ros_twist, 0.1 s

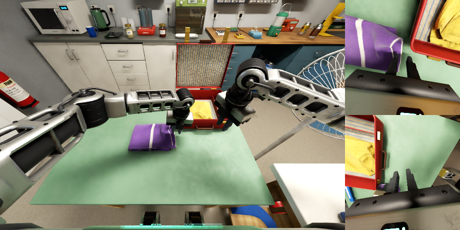R 378 -191 172, 0 0 -100, -91 -42 0, 20. L 436 -20 46, -1 11 -99, 0 -99 -11, 22. Base. Head 0 49. Camera 118 0 527, 66 0 -75, 0 -100 0

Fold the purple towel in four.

right_twist: {linear: {x: 0.000, y: 0.000, z: 0.000}, angular: {x: 0.00, y: 0.00, z: 0.00}}
right_gripper: {position: 0.020}
left_twist: {linear: {x: -0.015, y: -0.013, z: 0.116}, angular: {x: -0.15, y: 0.00, z: 0.01}}
left_gripper: {position: 0.022}
cmd_vel: {linear: {x: 0.000, y: 0.000}, angular: {z: 0.00}}
head: {pan: 0.00, tilt: 0.00}
